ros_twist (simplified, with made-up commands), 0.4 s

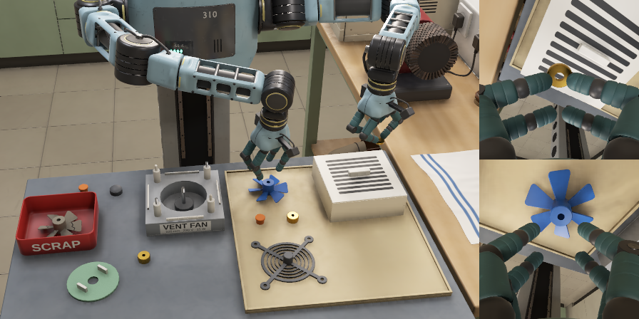R 402 133 74, -14 -7 -99, 45 -89 0, 38, tips 19 -27 131, 19 27 131, -19 27 131, -19 -27 131. L 415 377 135, 0 0 -100, 49 -87 0, 11, tips 19 14 109, 19 -14 109, -19 -10 106, -19 11 107. Base. Camera 1542 -82 977, -79 11 -61, 13 99 0

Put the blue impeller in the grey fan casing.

right_twist: {linear: {x: 0.001, y: -0.001, z: -0.024}, angular: {x: 0.00, y: 0.00, z: 0.00}}
right_gripper: {position: 0.038}
right_thumb: {thumb_x: 0.000, thumb_y: 0.000, thumb_z: 0.000}
right_index: {index_x: 0.000, index_y: 0.000, index_z: 0.000}
right_middle: {middle_x: 0.000, middle_y: 0.000, middle_z: 0.000}
right_ring: {ring_x: 0.000, ring_y: 0.000, ring_z: 0.000}
left_twist: {linear: {x: 0.000, y: 0.000, z: 0.000}, angular: {x: 0.00, y: 0.00, z: 0.00}}
left_gripper: {position: 0.000}
left_thumb: {thumb_x: 0.000, thumb_y: 0.000, thumb_z: 0.000}
left_index: {index_x: 0.000, index_y: 0.000, index_z: 0.000}
left_middle: {middle_x: 0.000, middle_y: 0.000, middle_z: 0.000}
left_ring: {ring_x: 0.000, ring_y: 0.000, ring_z: 0.000}
cmd_vel: {linear: {x: 0.000, y: 0.000}, angular: {z: 0.000}}
